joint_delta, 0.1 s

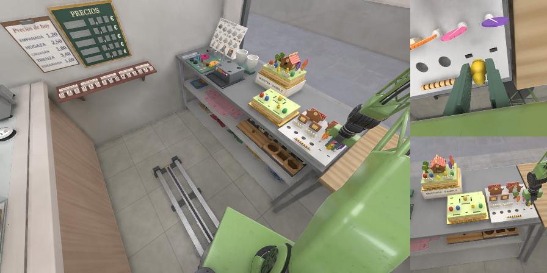R joints 13 42 116 0 22 14, 753 -159 51, 0 0 -100, -46 -89 0, 23. Torso joints 664. Camera 6 230 760, 54 29 -79, 47 -88 0

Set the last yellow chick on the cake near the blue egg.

R461493479501528538498
